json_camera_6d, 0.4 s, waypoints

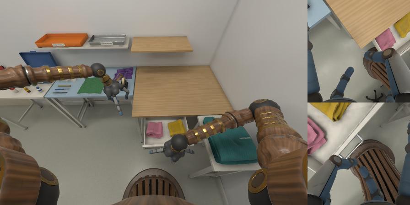R 125 351 792, 0 55 84, 0 84 -55, 13, tips 0 -17 177, 144 0 159, 0 16 176, -144 0 159. L -244 -26 867, 25 56 79, 95 -31 -9, 50, tips 0 35 179, 146 0 157, -1 -35 179, -146 0 157. Base. Head 0 52. Camera 1659, 0 -61 -79
{"right": {"position": [0.125, 0.351, 0.792], "rotation": [1.000, 0.003, -0.002, -0.004, 0.837, -0.547], "gripper": 0.013, "thumb": [0.000, -0.017, 0.177], "index": [0.144, 0.000, 0.159], "middle": [0.000, 0.016, 0.176], "ring": [-0.144, 0.000, 0.159]}, "left": {"position": [-0.244, -0.026, 0.867], "rotation": [-0.199, -0.771, 0.605, 0.947, -0.311, -0.085], "gripper": 0.050, "thumb": [0.000, 0.035, 0.179], "index": [0.146, 0.000, 0.157], "middle": [-0.001, -0.035, 0.179], "ring": [-0.146, 0.000, 0.157]}, "base": [0.000, 0.000, 0.000], "head": [-0.001, 0.909]}

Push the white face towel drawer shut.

{"right": {"position": [0.117, 0.376, 0.787], "rotation": [1.000, 0.002, -0.002, -0.003, 0.837, -0.548], "gripper": 0.000, "thumb": [0.000, -0.006, 0.171], "index": [0.138, 0.000, 0.164], "middle": [0.000, 0.000, 0.167], "ring": [-0.138, 0.000, 0.164]}, "left": {"position": [-0.244, -0.026, 0.867], "rotation": [-0.199, -0.771, 0.605, 0.946, -0.311, -0.086], "gripper": 0.050, "thumb": [0.000, 0.035, 0.179], "index": [0.147, 0.000, 0.157], "middle": [-0.001, -0.035, 0.179], "ring": [-0.146, 0.000, 0.158]}, "base": [0.000, 0.000, 0.000], "head": [0.000, 0.909]}
